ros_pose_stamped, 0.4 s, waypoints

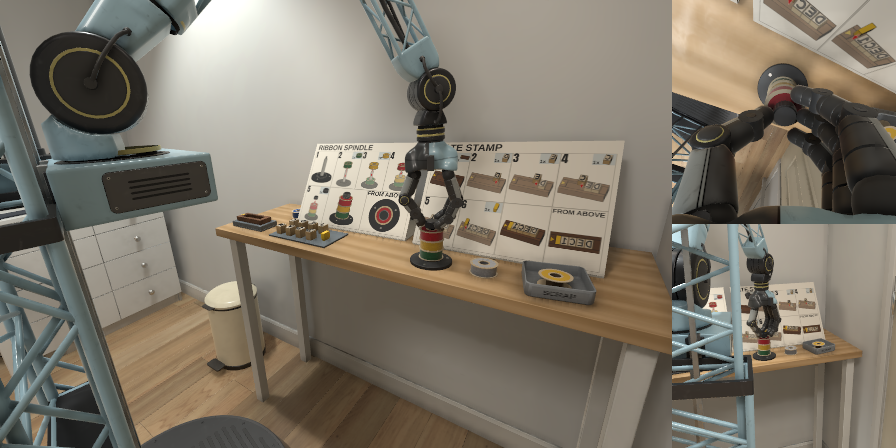R 620 -232 114, 3 -2 -100, 56 -83 3, 27, tips 0 -25 175, 30 16 176, 0 26 178, -30 16 176. Base. Camera -13 -654 347, 60 74 -31, 76 -65 -6
pose: {position: {x: 0.6202, y: -0.2324, z: 0.1142}, orientation: {x: 0.956, y: 0.292, z: 0.008, w: 0.015}}
gripper: {position: 0.0270}
thumb: {thumb_x: 0.0000, thumb_y: -0.0247, thumb_z: 0.1753}
index: {index_x: 0.0303, index_y: 0.0160, index_z: 0.1764}
middle: {middle_x: 0.0000, middle_y: 0.0256, middle_z: 0.1785}
ring: {ring_x: -0.0303, ring_y: 0.0161, ring_z: 0.1760}
base: {forward: 0.0000, left: 0.0000, turn_left: 0.000}

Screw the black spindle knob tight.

pose: {position: {x: 0.6215, y: -0.2323, z: 0.1139}, orientation: {x: 0.992, y: -0.129, z: 0.001, w: 0.014}}
gripper: {position: 0.0121}
thumb: {thumb_x: 0.0000, thumb_y: -0.0165, thumb_z: 0.1726}
index: {index_x: 0.0303, index_y: 0.0154, index_z: 0.1764}
middle: {middle_x: 0.0000, middle_y: 0.0163, middle_z: 0.1759}
ring: {ring_x: -0.0303, ring_y: 0.0155, ring_z: 0.1760}
